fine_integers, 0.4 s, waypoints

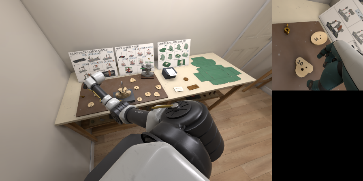R 661 -187 76, -1 0 -100, 100 5 -1, 41, tips 15 9 124, 15 85 126, 6 44 74, -10 40 66, -22 39 60. Base. Head -45 50. Camera 48 -57 694, 45 -45 -77, -71 -71 0
66123,-18677,7625,-21574,-22774,173,4095,1475,855,12431,1461,8526,12551,604,4373,7391,-993,4048,6603,-2162,3908,5969,0,0,0,-7871,8714

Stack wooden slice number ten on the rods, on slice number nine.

66092,-17239,2542,-21450,-22955,57,4074,1473,848,12430,1464,8453,12552,605,4373,7401,-998,4020,6534,-2129,3919,5907,-5,3,0,-7857,8716
